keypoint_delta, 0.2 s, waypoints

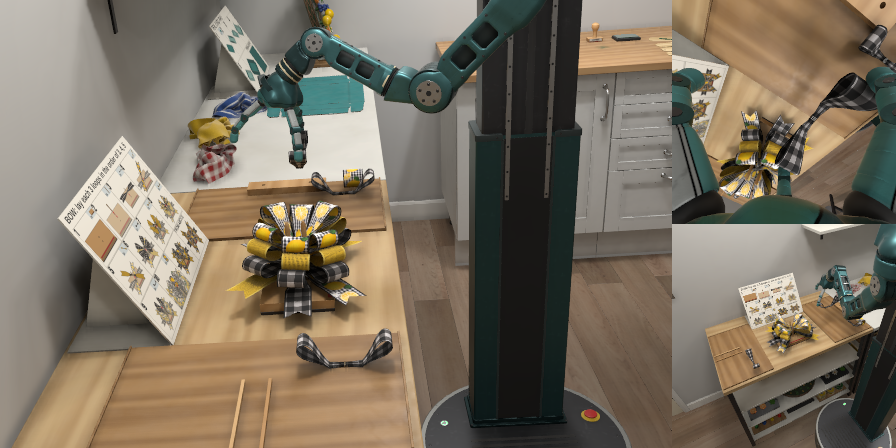R -172 571 1657, -17 99 -1, 99 17 2, 148, tips 0 -95 144, 84 49 144, -85 49 144. Base. Camera 1633, -3 42 90, 100 7 0

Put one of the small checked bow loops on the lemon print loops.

R500500501t500500500i492496504m508495504 B505500500
